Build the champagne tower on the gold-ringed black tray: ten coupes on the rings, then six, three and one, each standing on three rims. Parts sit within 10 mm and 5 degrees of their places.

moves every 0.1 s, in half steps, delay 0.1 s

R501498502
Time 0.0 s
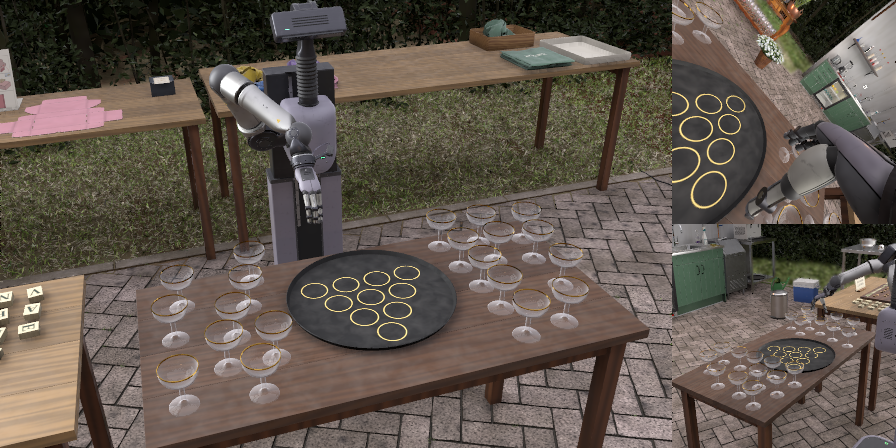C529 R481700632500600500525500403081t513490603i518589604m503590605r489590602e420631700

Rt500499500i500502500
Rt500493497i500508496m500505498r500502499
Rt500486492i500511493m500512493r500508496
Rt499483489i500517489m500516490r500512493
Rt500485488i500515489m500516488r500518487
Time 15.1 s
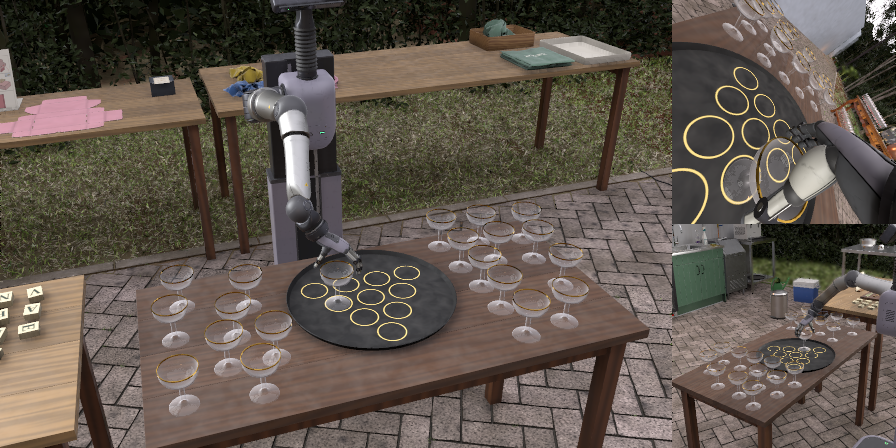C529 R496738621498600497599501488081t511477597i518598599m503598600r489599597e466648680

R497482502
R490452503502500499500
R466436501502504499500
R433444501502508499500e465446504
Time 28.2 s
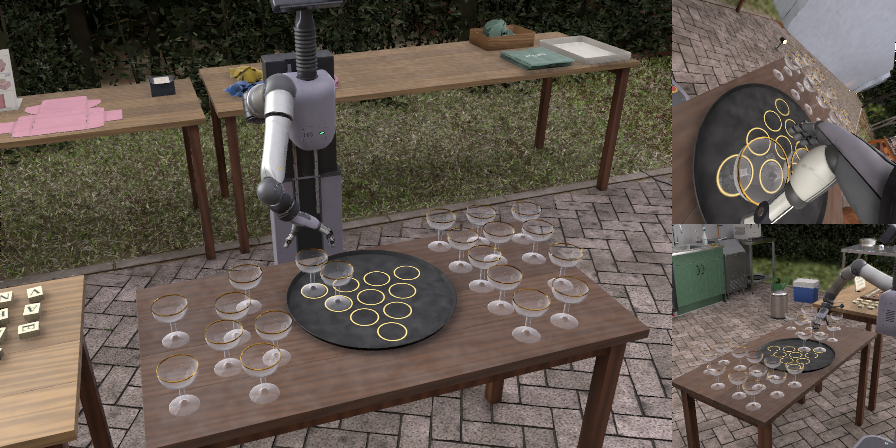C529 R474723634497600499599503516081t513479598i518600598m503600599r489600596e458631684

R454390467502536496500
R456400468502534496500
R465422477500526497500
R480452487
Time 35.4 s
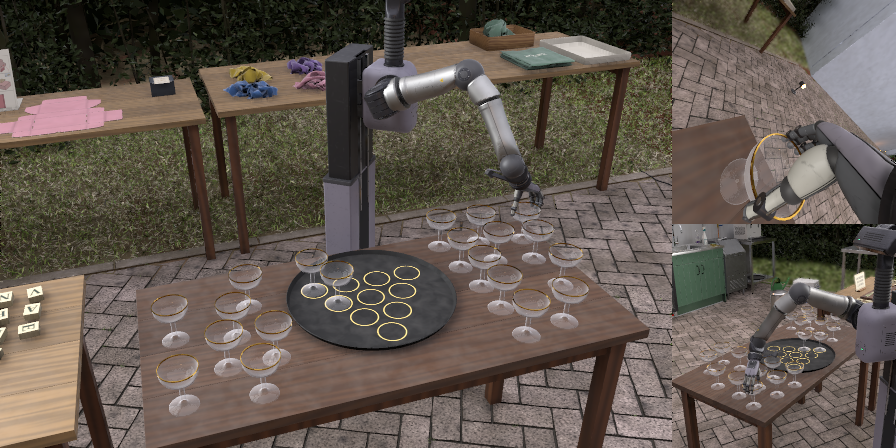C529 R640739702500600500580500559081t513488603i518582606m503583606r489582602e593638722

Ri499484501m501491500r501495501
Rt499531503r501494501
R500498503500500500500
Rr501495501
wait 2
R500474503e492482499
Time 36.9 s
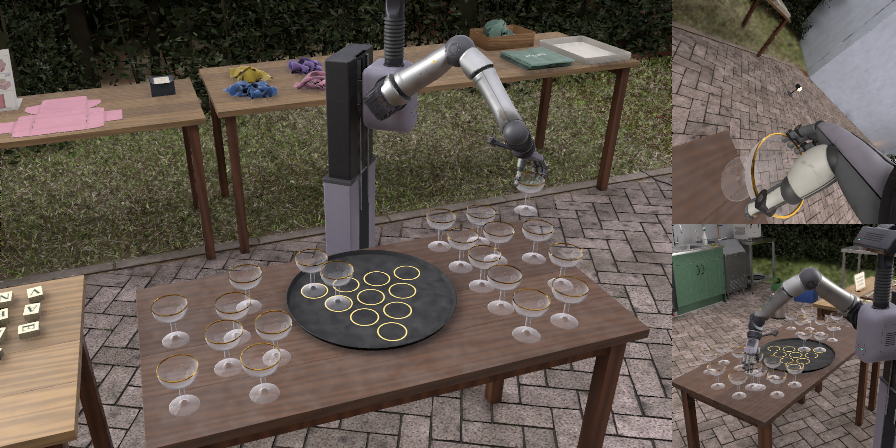C529 R639710702500600500581500559080t512489603i518581605m503583605r489583602e585619731

R407472461500514500500
R385486452500518500500e448458475
R373492449500520500500e443460468
R369496447500524500500
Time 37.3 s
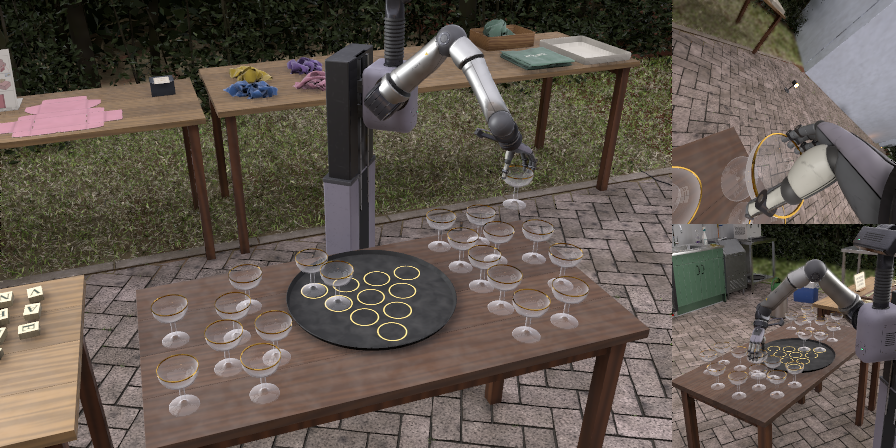C529 R627705696500600500584500554080t512489603i518581605m503583605r489583602e579614730

R367498445500526500500
R369498447501528502500
R369496447500530503500
R369496447500532503500
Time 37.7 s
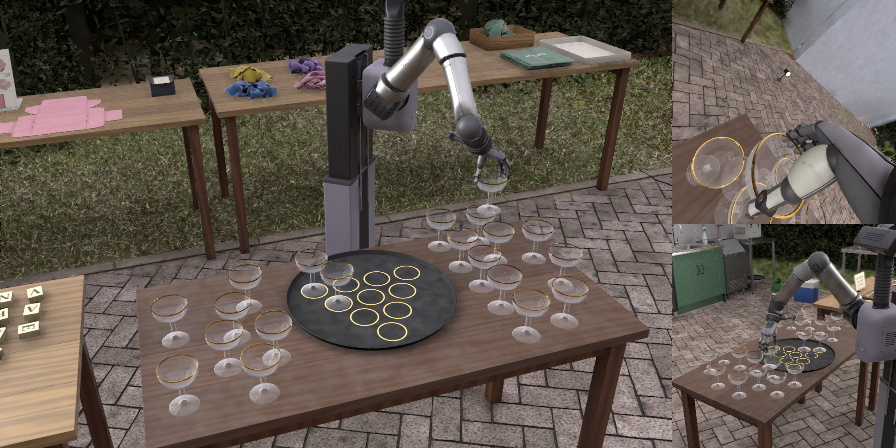C529 R603705686501600500592499540080t512489603i518581605m503583605r489583602e568608723

R369496447498534501500
R367496445500536500500e442488464
R367498445500538500500e441492462
R367498445500538500500e448498462
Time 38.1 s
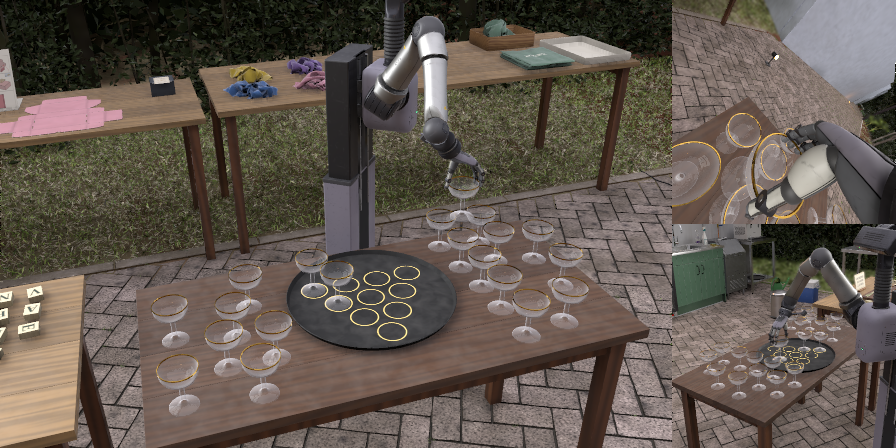C529 R581704677500600500598500521080t512490603i518581605m503583605r489583602e559606717

R369498447498538501500e472508463
R369496447500538503500e478514461
R369496447500538503500
R369496444500538503500
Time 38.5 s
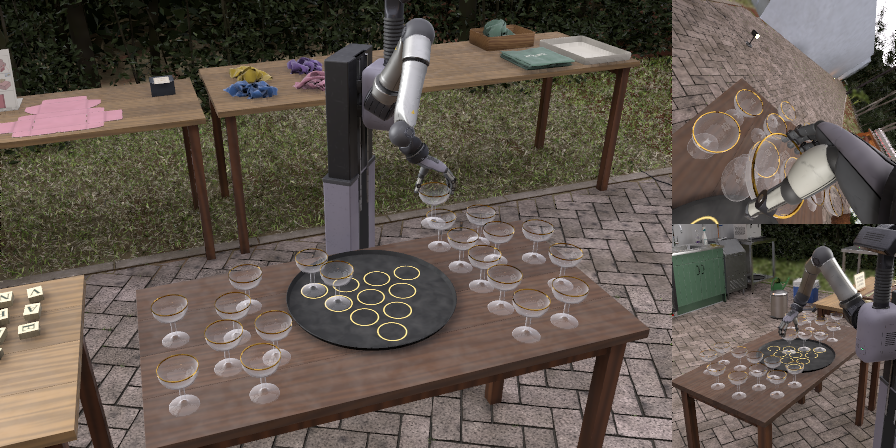C529 R560704667500600500600500500080t512490603i518581605m503583605r489583602e553607711

R367498445500538500500e470528448
R367496445500536500500e467534444
R367496445498534501500
R369496444498532501500
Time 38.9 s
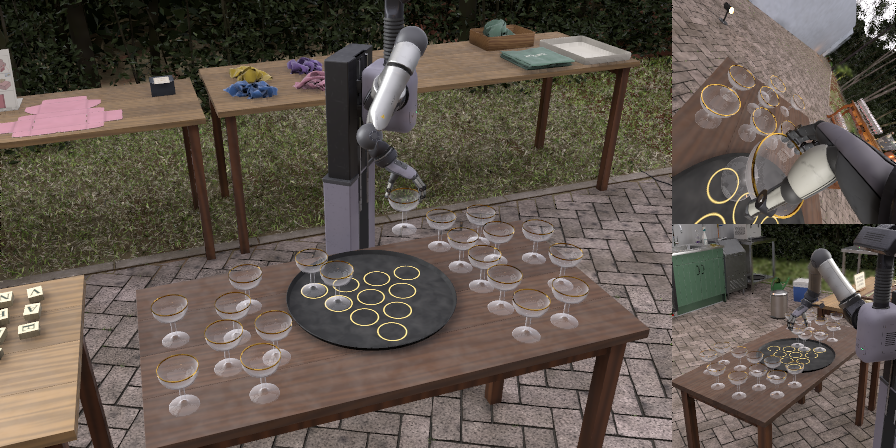C529 R538704658501600501598499479080t512490603i518581605m503583605r489583602e547612702

R369498444498530501500
R369498447500528503500e440546445
R371498447500524503500e446556446
R383496453500520503500
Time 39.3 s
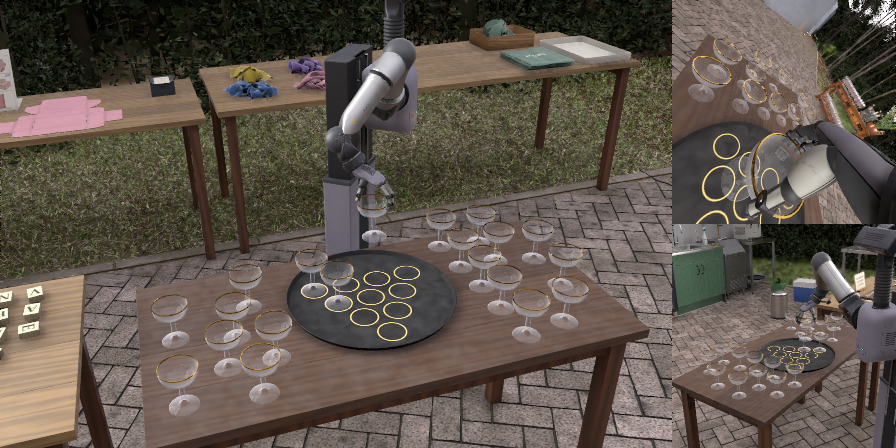C529 R519704650501600500593499464080t512490603i518581605m503583605r489583602e540617696

R404496460500516500500
R438498475
R469498489
R490498497498502501500
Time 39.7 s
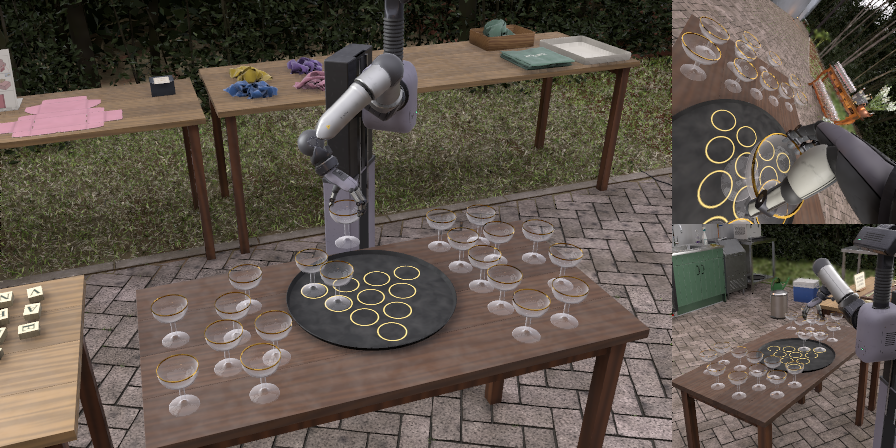C529 R501704642501600501589500455080t512490603i518581605m503583605r489583602e531625689

hold
hold
hold
hold
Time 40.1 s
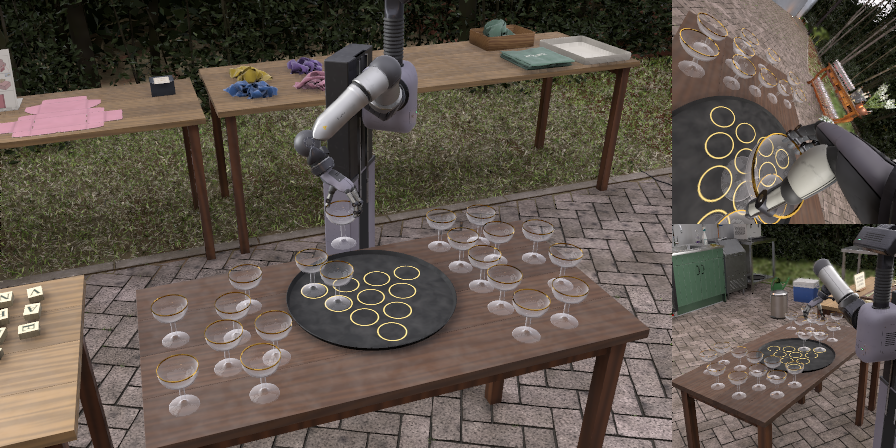C529 R501704642500600500589500454080t512490603i518581605m503583605r489583602e531625689

hold
R504496502
hold
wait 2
R504524502
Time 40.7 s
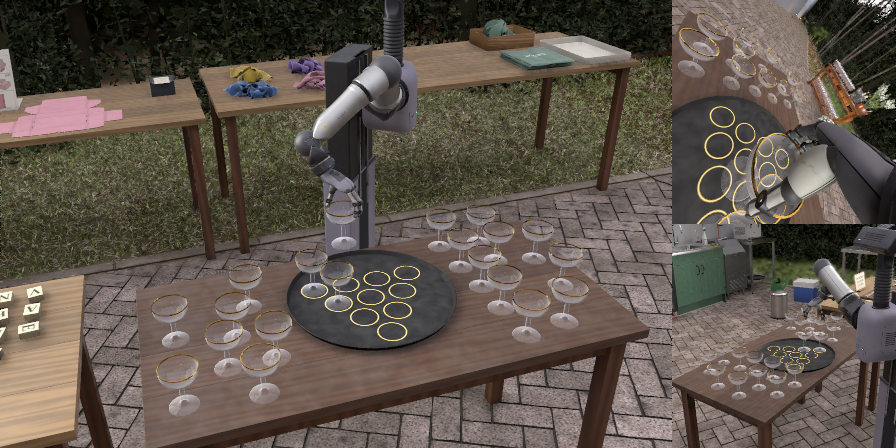C529 R501704642500600500589500454080t512490603i518581605m503583605r489583602e531625689

R504552502
R504590502
R504612502
R505616504
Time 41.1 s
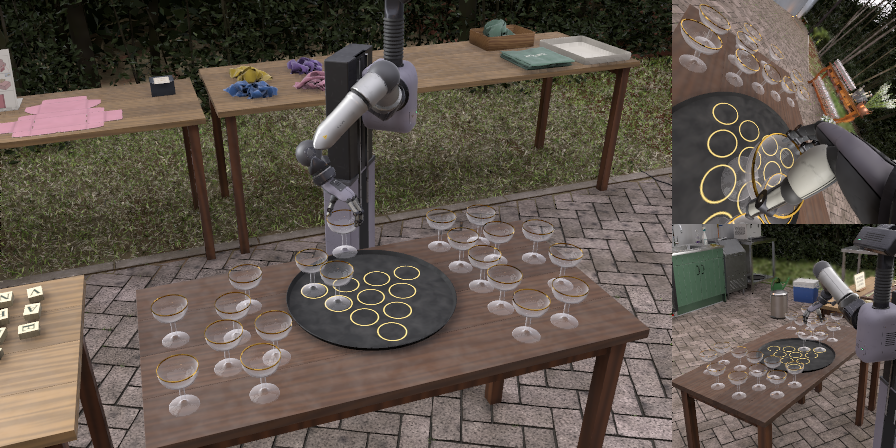C529 R501713642500600500589500454080t512490603i518581605m503583605r489583602e529628687

R505602504e464548480
R505566504
R504532502
hold
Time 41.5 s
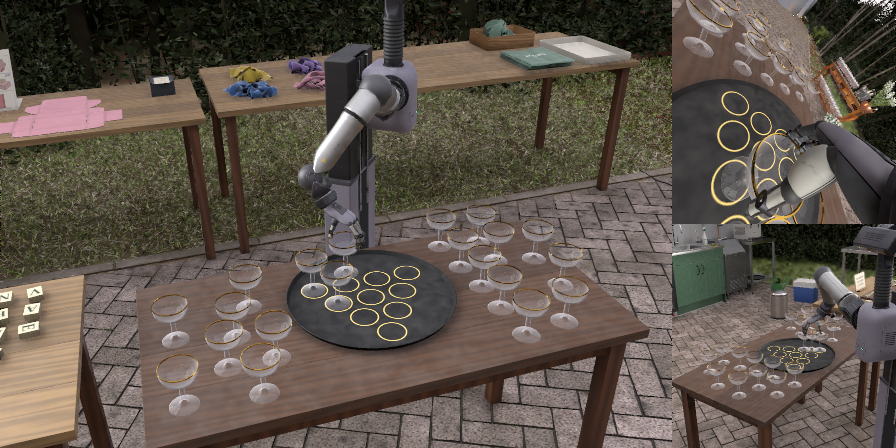C529 R502729642500600500589500454080t512490603i518581605m503583605r489583602e524636683

hold
R501498502
Rt499529503i498484501r502495501
R501506502498500501500
R502520503494500505500
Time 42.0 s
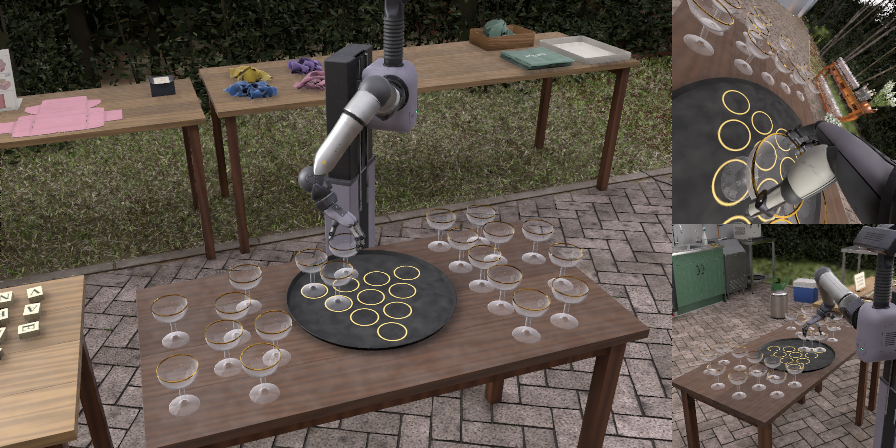C529 R502730642500600500589500454080t512489603i518581605m503583605r489583602e523636683

R504532505
R502534503494500505500
R502530503
R501522502
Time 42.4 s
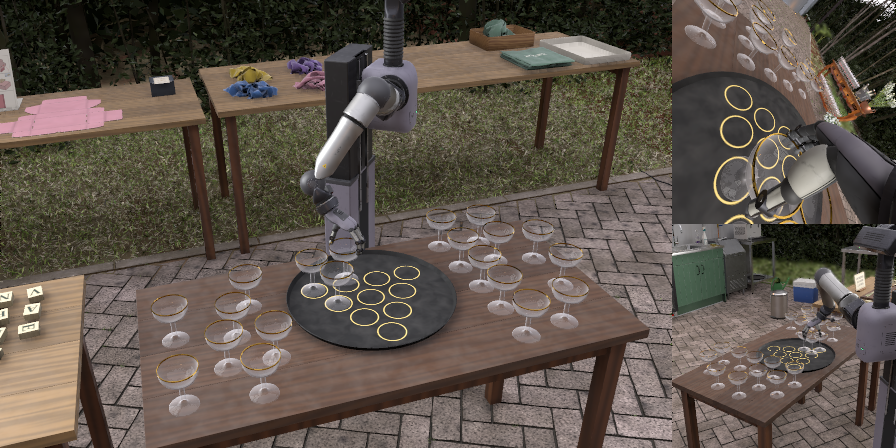C529 R502735642498600497589501454080t512489603i517581605m503583605r490583603e522638683

R501516502
R501510502
hold
Ri499484502r499496501
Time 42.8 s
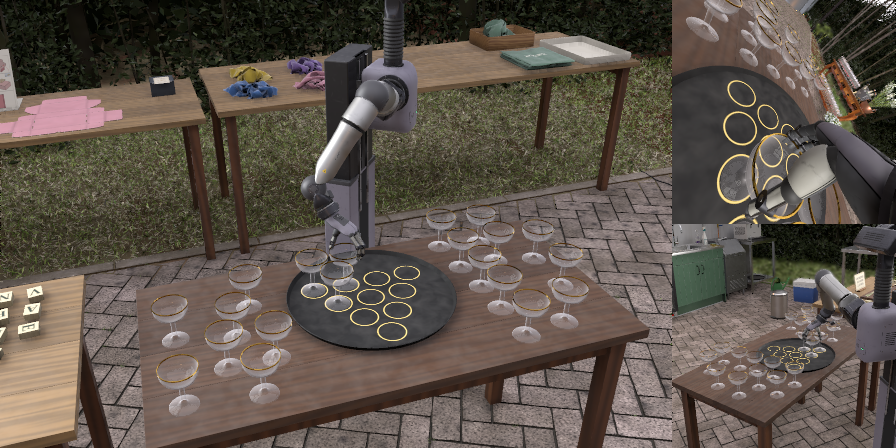C529 R502738642497600496589501454080t512489603i517581605m503583605r491583603e522640682

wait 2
Rt500514503i500491501m501495500r500498500
Rt501500500i500499500m500499500r501500500
Rt500499500i500501500m500501500r501501500
Rt500498499i500503500m500503500r500503500
Rt500498499i500503500m500504500r500504500
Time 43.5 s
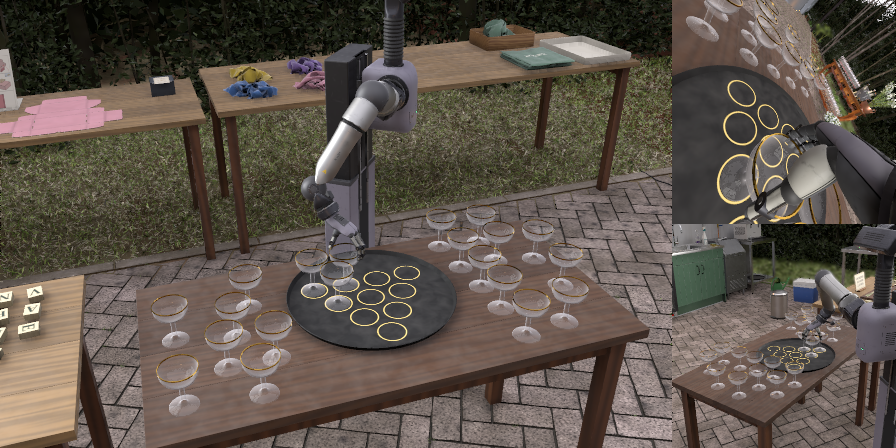C529 R502738642497600496589501454081t512487602i517585605m503585605r490585603e522640682

Rt500496498i500508498m500508498r500508498
R501500502t501490495i500515492m500513494r500512494
Rt499492495i500515491m501512494r500509495
Rt499496497i500508494r499508495
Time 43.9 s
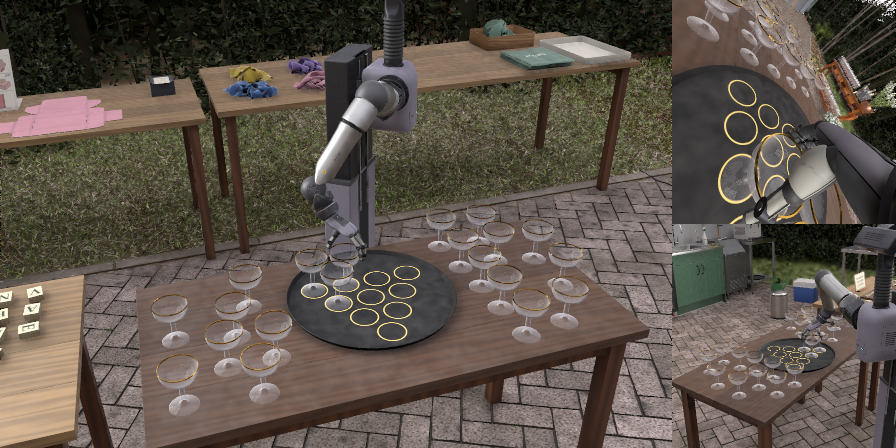C529 R502738642497600496589501454081t512480599i517596601m503595602r490594599e522640682

Rt500500499i500503497
R504480502502500499500t501501500
R511452504
R534436512502498499500r500501500
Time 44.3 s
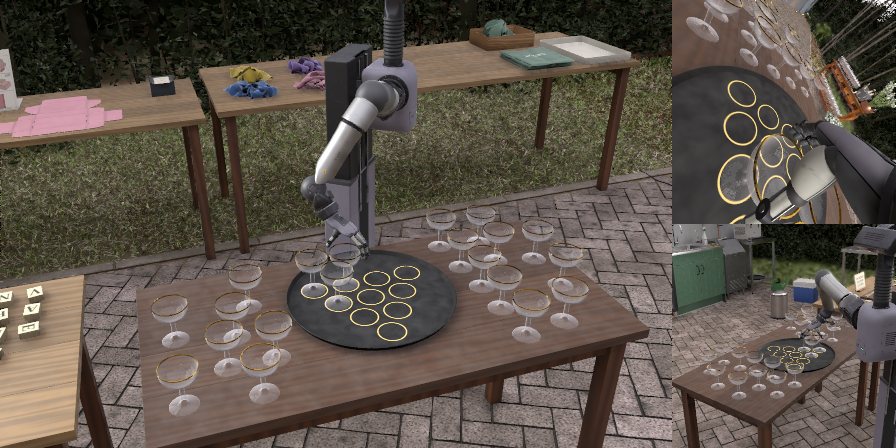C529 R503736642498600497589501454081t512479597i517600598m504600599r489600596e523638682

R567442524502498499500i500499500
R601462536503494498500e551438527
R624482543503492498500e553442530
R636492549503488498500e552448531
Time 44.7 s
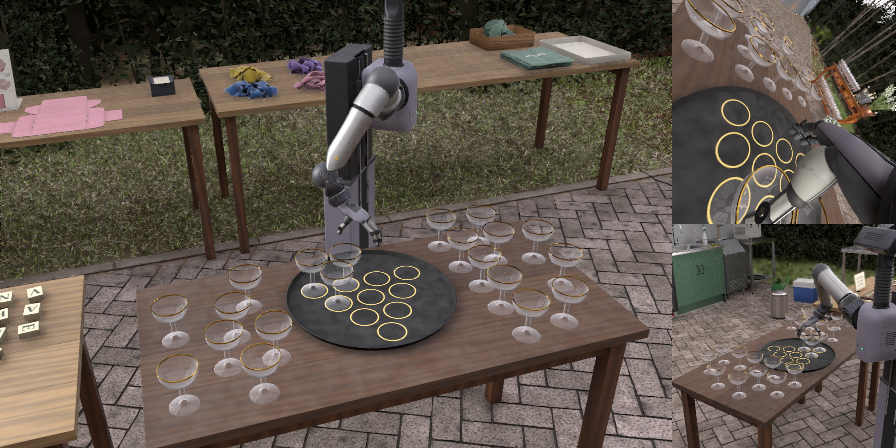C529 R516728647499600498590500456081t512479597i517599598m504600599r489601596e531629686

R641496553503486498500e552454531
R641496556503482498500e552460531
R641498558503480498500e549464531
R639498563502478499500e547468532
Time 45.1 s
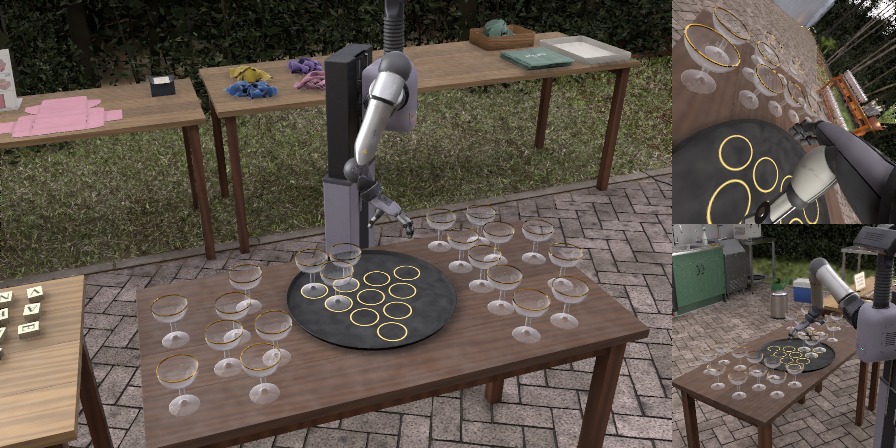C529 R539728655500600499594500465081t512479597i517599598m504600599r489601596e540621692

R637498567500478500500e543470533
R635498571500476500500e543474533
R633498575500474500500e542478531
R631498579502472499500e543482530
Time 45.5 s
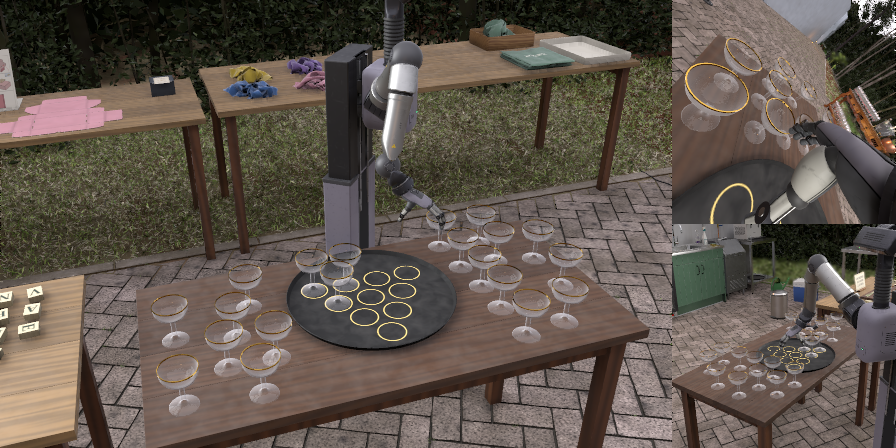C529 R561728666500600499597500477081t512479597i517599598m504600599r489601596e547617697

R628498581502472499500e542486528
R624498586500472500500e543488530
R622498590500472500500
R620498594500472500500
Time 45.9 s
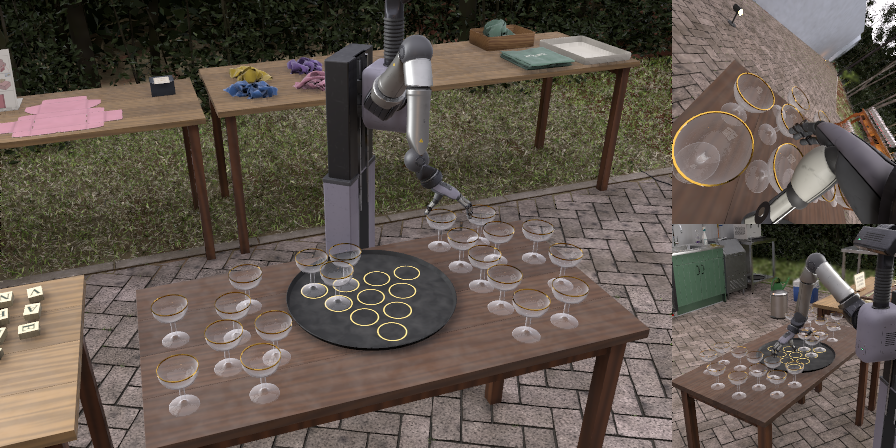C529 R582728679499600500600501493081t512479597i517599598m504600599r489601596e554614702

R619498596502472499500
R612498593502474499500
R604498586502478499500
R581498569500484500500
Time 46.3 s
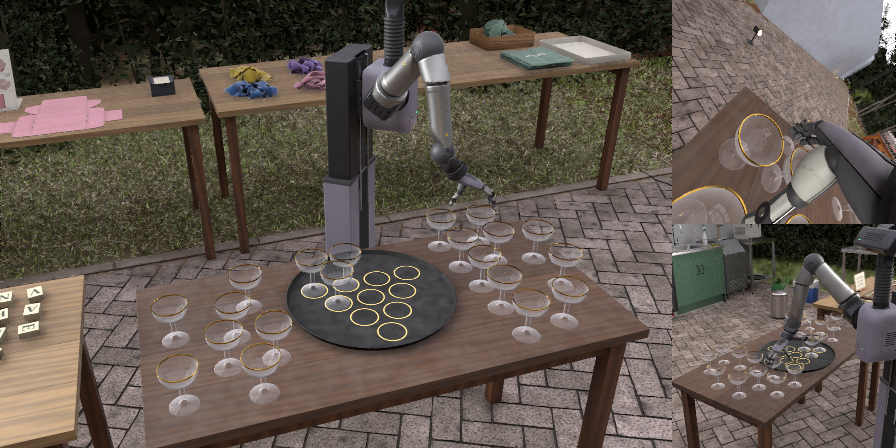C529 R600728694499600500600501508081t512479597i517599598m504600599r489601596e563614708

R548498543
hold
hold
hold
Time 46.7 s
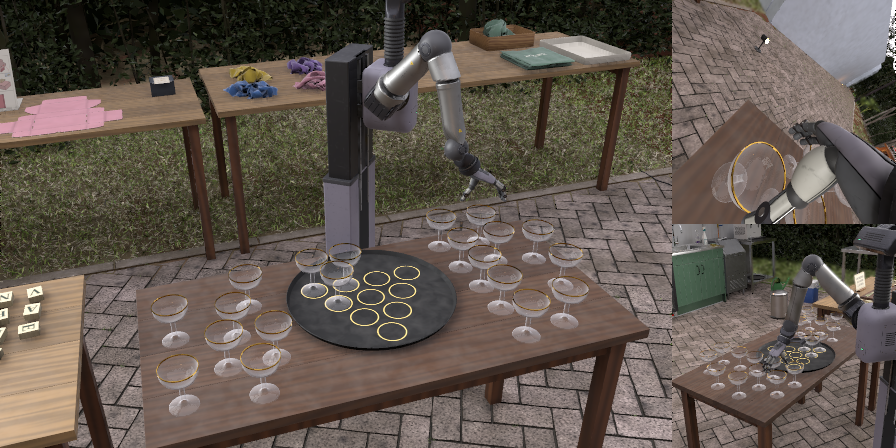C529 R606728699499600500599501511081t512479597i517599598m504600599r489601596e566614711

hold
R500512503
R500526503
R500540503
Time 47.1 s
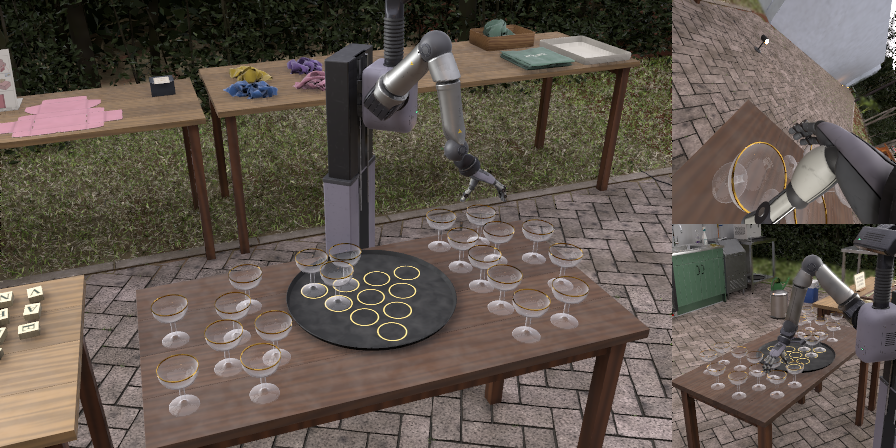C529 R606729699499600500599501512081t512479597i517599598m504600599r489601596e568615710

R501548502499500498500
R501546502
R500540503
R500526503
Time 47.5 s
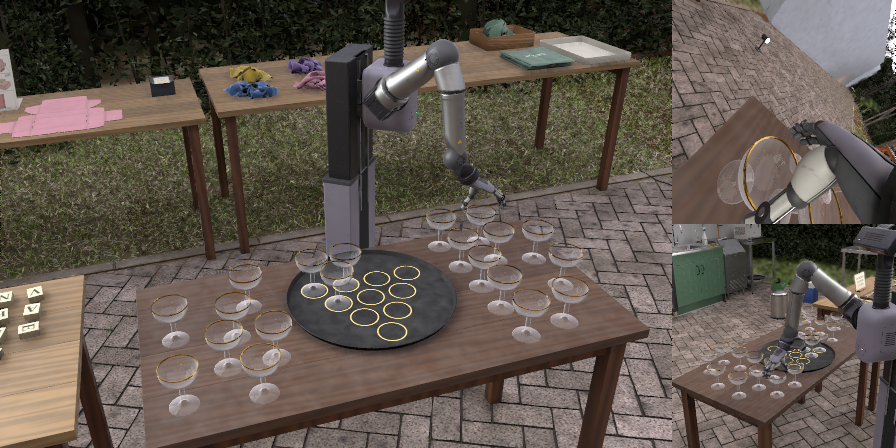C529 R606737699500600500599500511081t512479597i517599598m504600599r489601596e573621708

hold
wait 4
R498498501
hold
hold
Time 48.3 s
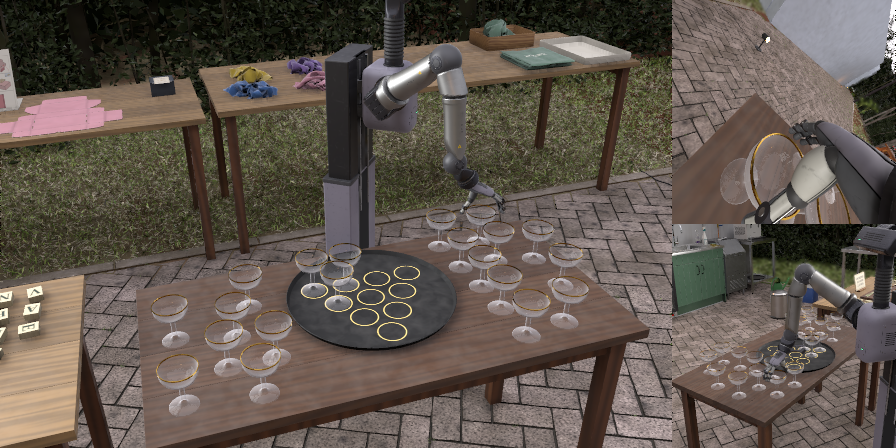C529 R606739699500600500599500511081t512479597i517599598m504600599r489601596e574623707

hold
R500498503t500502502i500498502m500495503r500495503
Rt500511506i500490506m500487506r500487506
Ri500490506r500487506
Rt500510505i500488506m500488504r500488503
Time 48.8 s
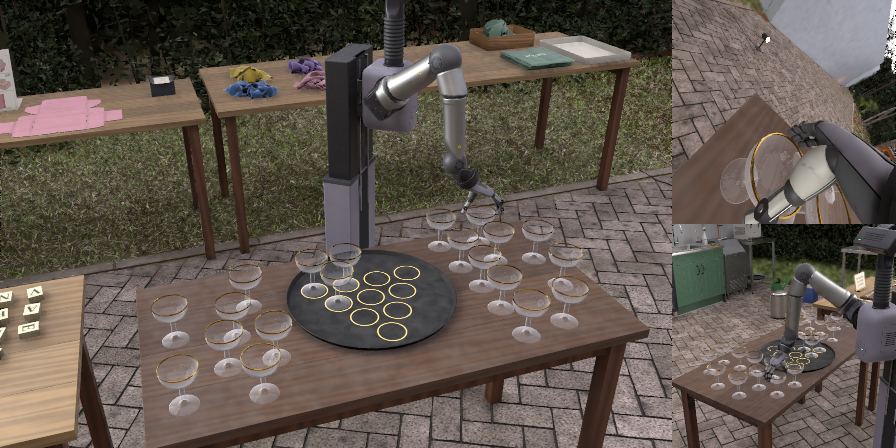C529 R606739699500600500599500511081t512486601i517592602m504591604r489591601e574623707

Rt501502501i500489503m500490501r500490501
Ri500490502m500487500r500487500
Rt500506502i500501500m499500500r500499500
Rt499521505i500500501m500500501r500503500
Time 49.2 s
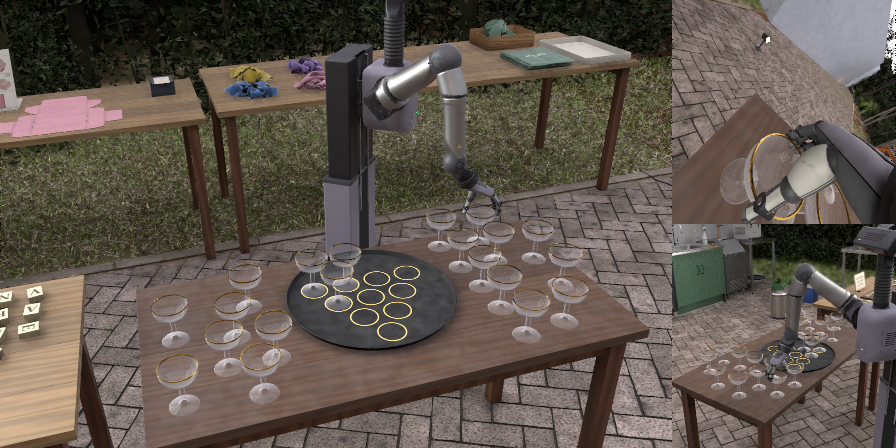C529 R606739699500600500599500512081t513485601i517582605m504581605r489580602e574623707

Rt499534505i500494502m500499501r500505500
Rt499534504i500486503m501493501r500497501
Ri499484503m501490500r501494501
Rt500531503i499481504m501486500
hold
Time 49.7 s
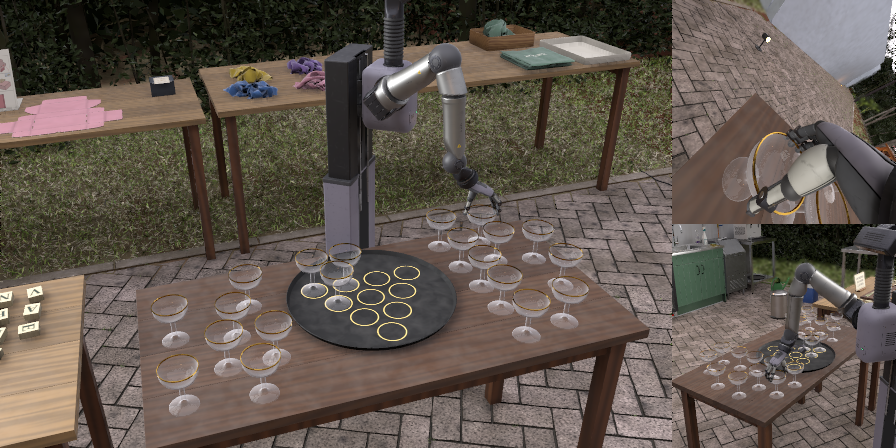C529 R606738699500600500599500511081t512491604i518587605m503586606r489585602e574623707

Rr501494501
hold
Ri498484503m500489499
hold
R498488501
R500462503
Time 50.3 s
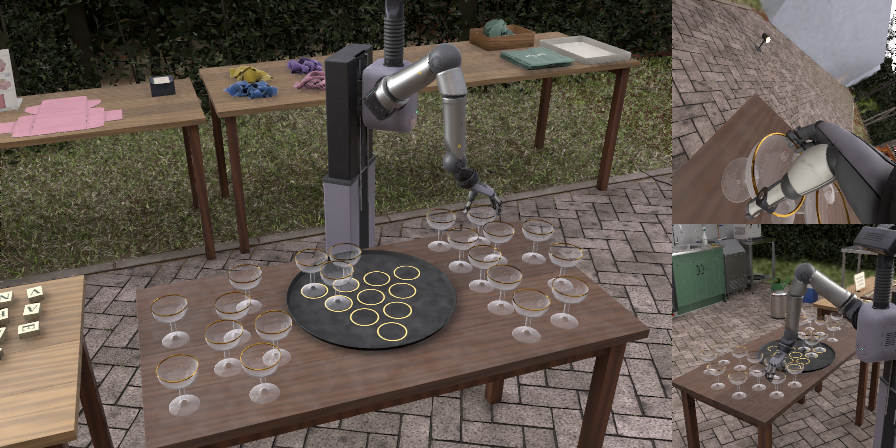C529 R606738699500600500599500512081t512490603i518586605m503585605r489584602e573622707

R501426502
R500390503500500500500
R497368502
R497362500500502500500
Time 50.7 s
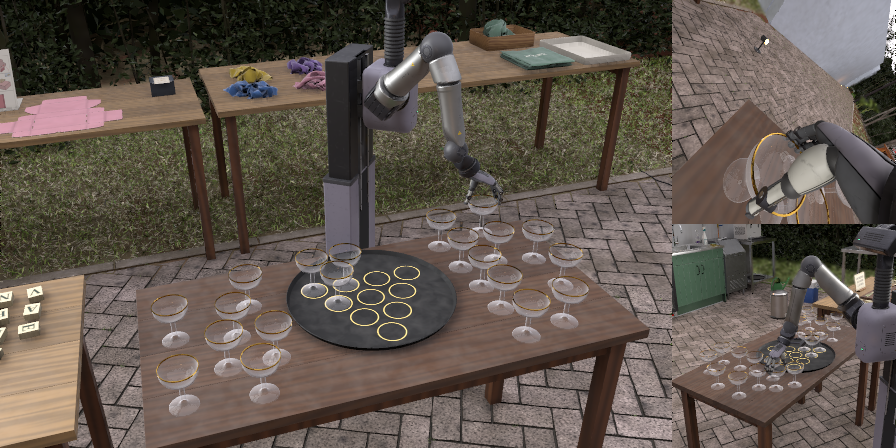C529 R606724699500600500599500512081t512490603i518586605m503585605r489584602e563611712

R490378490500506500500
R481406479500514500500
R467440460500524500500t499533503m502488500e479470551
R453466438500534500500e502486539
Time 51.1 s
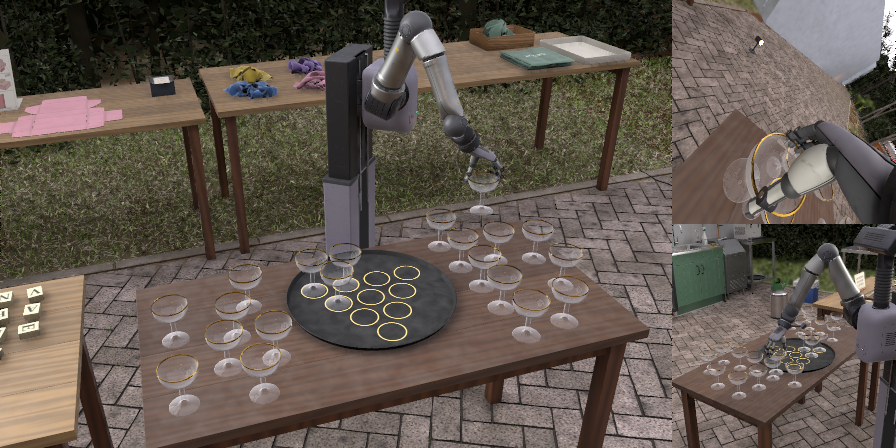C529 R604707696500600500600500505081t512490603i518586605m503585605r489584602e553601722

R440484422500542500500e527498532
R431494414500548500500e548508526
R426496410500550500500e559518518
R422496408498550501500e543518500
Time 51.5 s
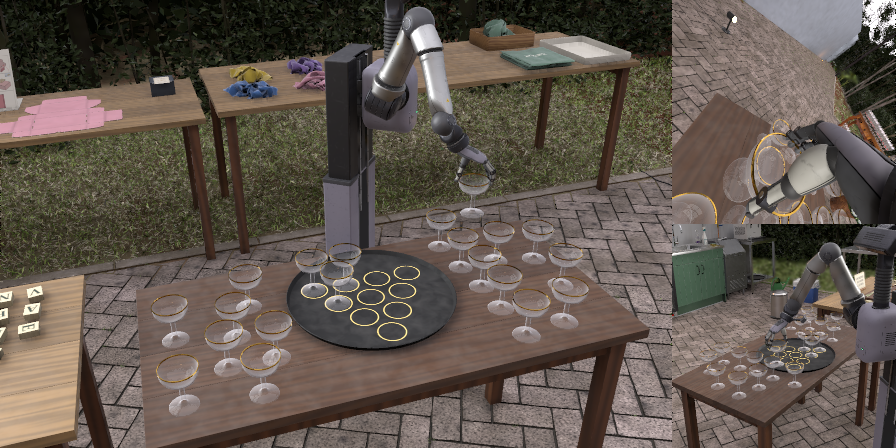C529 R593705683500600501598500480081t512491604i518586605m503585605r489584602e559602726

R419496408498550501500
R417496408498550501500
R411498410498552501500
R407498412498552501500
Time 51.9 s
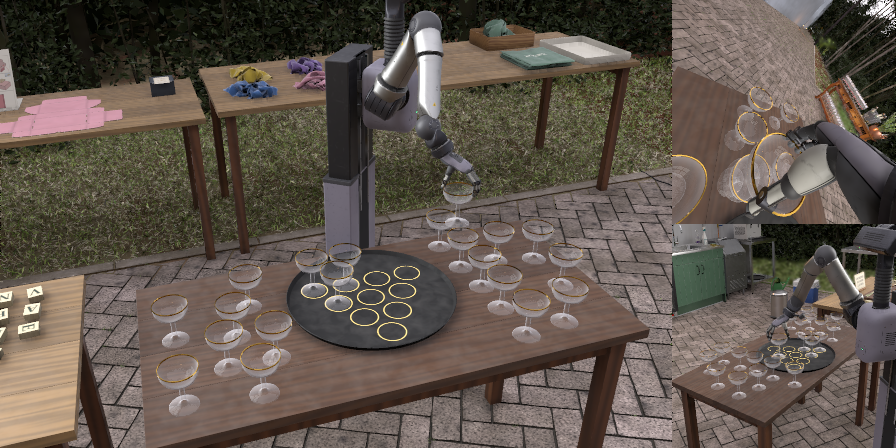C529 R580705667500600501589500454081t512491604i518586605m503585605r489584602e560604722

R403498413498552501500
R399500414498550501500
R394504415500550500500
R391514417500550500500
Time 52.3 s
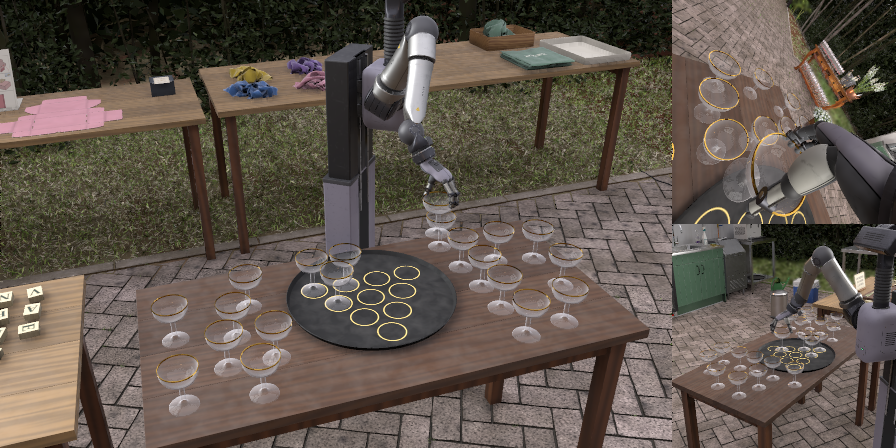C529 R564705653500600500572500430081t512491604i518586605m503585605r489584602e557606715

R389528421498550501500
R389544424498548501500
R388554427498548501500e459548423
R387560428498546501500
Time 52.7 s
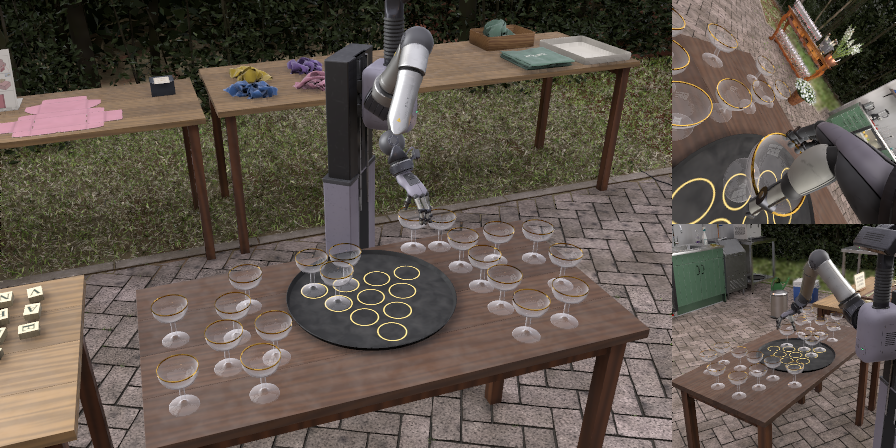C529 R546712640500600500550500413081t512491604i518586605m503585605r489584602e552612703

R386562431498544501500
R386562434498544501500
R399564441498538501500
R419566454498530501500
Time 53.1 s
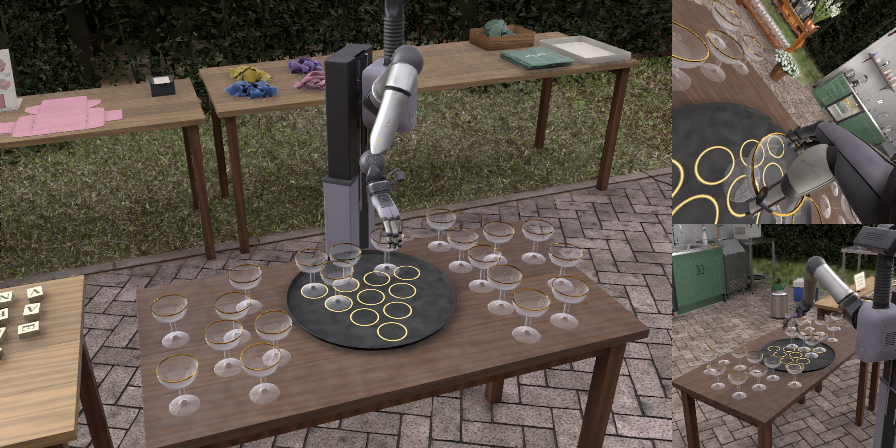C529 R529721630500600500530500405081t512491604i518586605m503585605r489584602e546620694

R447554470500520500500
R471534485t498532503i498485503
hold
R498502501498502501500
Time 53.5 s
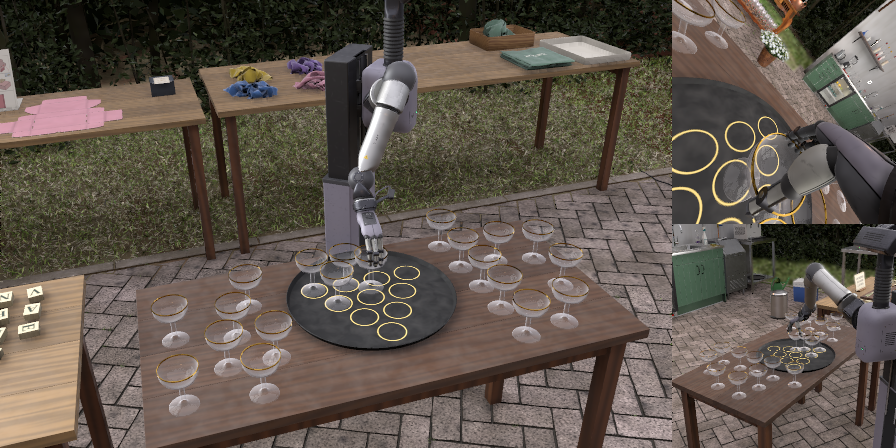C529 R520730624501600500519500402081t512491604i518587605m503585605r489585602e540629686

hold
hold
hold
R502510503
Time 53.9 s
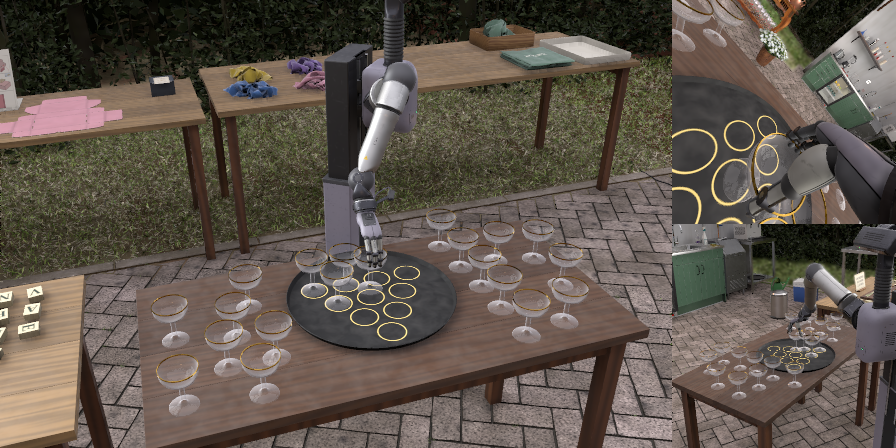C529 R520730624500600500518500402081t512491604i518587605m503585605r489585602e540629686

R502524503502500499500
R502532503
R500530503
R501524502
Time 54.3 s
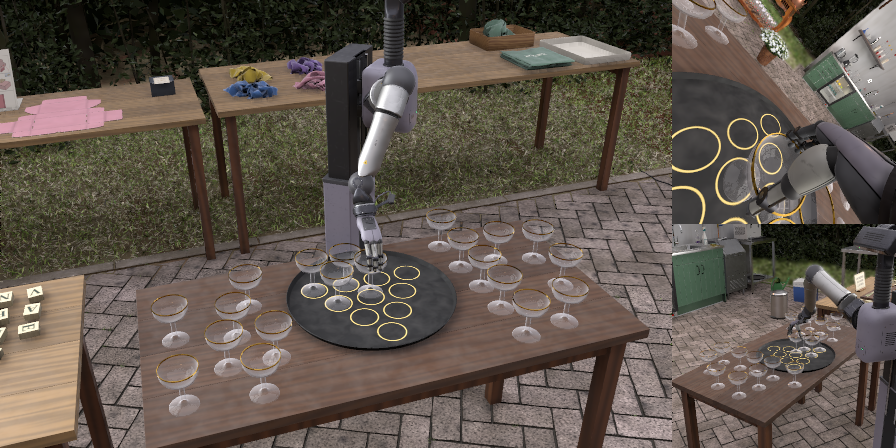C529 R520734625501600501518501402081t512491604i518587605m503585605r489585602e539632685

R500518503
R502512503
R502508503
hold
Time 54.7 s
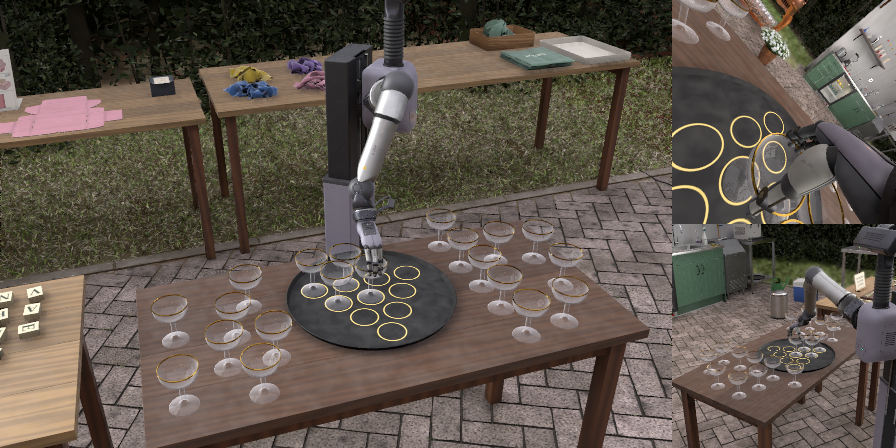C529 R520737625501600501518501402081t512491604i518587605m503585605r489585602e539634684

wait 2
Rt499516503i498493502m501494500r501497501
Rt501500500i500499500m500499500r500499500
Rt500499500i500501500m500502500r500501500
Rt500498499i500502499m500503500r500503500
Rt500498498i500503498m500504500
Rt500494496i500509495m500510496r500511496
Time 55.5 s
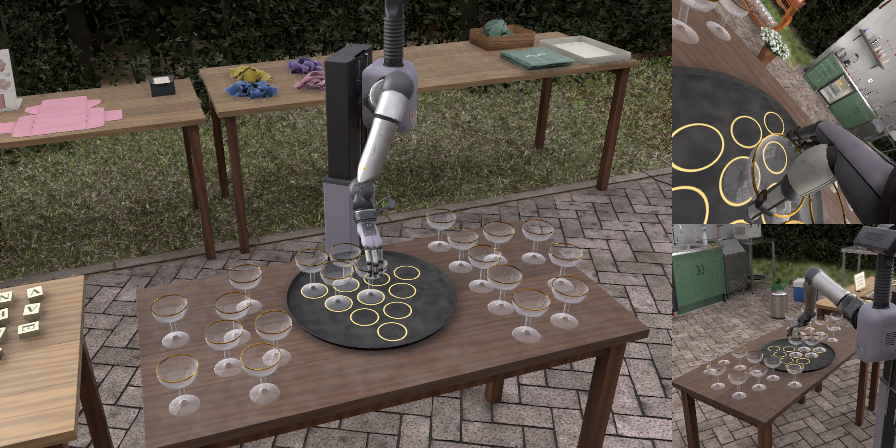C529 R521737625501600501518500402081t512487602i517589604m503587605r489586602e539634684

Rt503489493i500513492m500512494r500510495
Rt501492495i501514490r500510495
Rt500496498i501509493r500506496
Rt499500501i500502498
